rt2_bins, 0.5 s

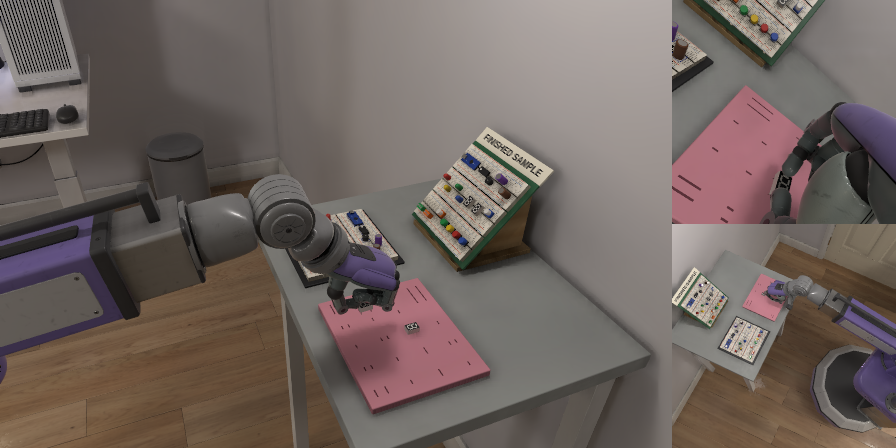R 671 171 857, 1 1 -100, 96 28 2, 0, tips 18 33 104, 19 60 104, 7 33 77, -9 30 70, -18 31 62. Camera 597 -387 1379, 5 83 -56, 100 -7 -1

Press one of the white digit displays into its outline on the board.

0 119 219 128 131 126 126 254 128 128 128 128 128 128 128 128 128 128 128 128 128 128 128
